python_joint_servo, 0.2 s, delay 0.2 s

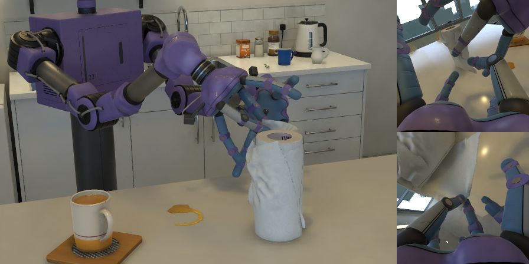R joints 64 0 61 45 -92 -73, 926 -178 1215, 72 29 -63, -29 95 11, 0, tips 0 -7 181, 115 0 177, 0 10 184, -116 0 177. L joints 53 -17 55 66 -58 78, 885 -130 1187, 60 -79 -14, -65 -59 48, 37, tips 0 29 179, 146 0 157, 0 -28 179, -145 0 159. Camera 1782 -1286 1633, -67 69 -29, 72 69 -2
right.servo_j([1.116, -0.003, 1.065, 0.777, -1.603, -1.273])
right.gripper.move(0.000)
right.move_thumb(0.000, -0.007, 0.181)
right.move_index(0.115, 0.000, 0.177)
right.move_middle(0.000, 0.010, 0.184)
right.move_ring(-0.116, 0.000, 0.177)
left.servo_j([0.922, -0.288, 0.964, 1.160, -1.020, 1.355])
left.gripper.move(0.037)
left.move_thumb(0.000, 0.029, 0.179)
left.move_index(0.146, 0.000, 0.157)
left.move_middle(0.000, -0.028, 0.179)
left.move_ring(-0.145, 0.000, 0.159)

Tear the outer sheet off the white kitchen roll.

right.move_thumb(0.000, 0.027, 0.156)
right.move_middle(0.000, -0.041, 0.145)
left.servo_j([0.996, -0.313, 0.791, 1.182, -0.877, 1.266])
left.move_ring(-0.147, 0.000, 0.157)
